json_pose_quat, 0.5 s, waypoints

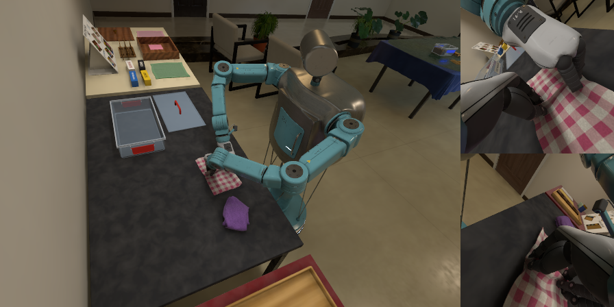R 452 8 16, 0 0 -100, -3 100 0, 0, tips 14 35 125, 22 49 125, 2 50 126. L 543 11 16, 0 0 -100, -3 100 0, 0, tips 16 -37 125, 21 -50 125, 7 -49 125. Base. Camera 837 677 850, -36 -62 -69, -91 39 12
{"right": {"position": [0.452, 0.008, 0.016], "rotation": [0.001, -0.014, 1.000, -0.001], "gripper": 0.000, "thumb": [0.014, 0.035, 0.125], "index": [0.022, 0.049, 0.125], "middle": [0.002, 0.050, 0.126]}, "left": {"position": [0.543, 0.011, 0.016], "rotation": [0.002, -0.013, 1.000, 0.000], "gripper": 0.000, "thumb": [0.016, -0.037, 0.125], "index": [0.021, -0.050, 0.125], "middle": [0.007, -0.049, 0.125]}, "base": [0.000, 0.000, 0.000]}

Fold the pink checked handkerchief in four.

{"right": {"position": [0.451, 0.007, 0.044], "rotation": [0.000, -0.014, 1.000, -0.002], "thumb": [0.018, 0.069, 0.111], "index": [0.018, 0.029, 0.116], "middle": [0.005, 0.039, 0.120]}, "left": {"position": [0.542, 0.013, 0.045], "rotation": [0.001, -0.013, 1.000, 0.001], "thumb": [0.019, -0.069, 0.110], "index": [0.019, -0.029, 0.115], "middle": [0.005, -0.039, 0.119]}}
